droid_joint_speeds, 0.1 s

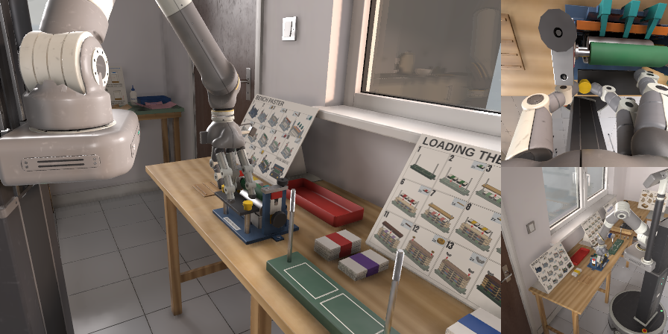R joints -77 40 -47 134 48 35 48, 375 190 100, 2 -6 -100, 29 -95 6, 18, tips 0 -21 175, 30 95 176, 0 20 177, -30 94 176. Torso joints 755. Base. Camera 236 -723 463, 21 92 -32, 98 -22 2

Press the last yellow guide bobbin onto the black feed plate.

[-0.07, -0.03, -0.06, 0.00, -0.08, 0.04, 0.06, 0.98, 0.000, 0.000, 0.000, 0.000, 0.000, 0.000, 0.000, 0.000, 0.000, 0.000, 0.000, 0.000, 0.001, 0.000, 0.000, 0.00]
